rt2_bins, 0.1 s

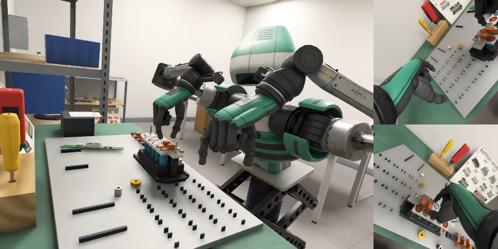R 509 24 122, 0 3 -100, 100 4 0, 12, tips 15 27 125, 16 67 126, 6 42 71, -10 40 63, -21 39 59. L 510 271 148, 0 1 -100, -94 34 0, 53, tips 16 -1 125, 15 -93 125, 6 -43 74, -10 -41 66, -22 -39 59. Base. Camera 821 587 313, -54 -81 -24, -84 52 13

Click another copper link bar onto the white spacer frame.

0 126 113 132 127 129 127 223 128 128 128 128 128 128 128 129 129 128 128 128 128 128 128 128 128 128 128 128 128 113 128 128 128 128 128 128 128 128 128 128 128 128 128 128 128 128 128 128
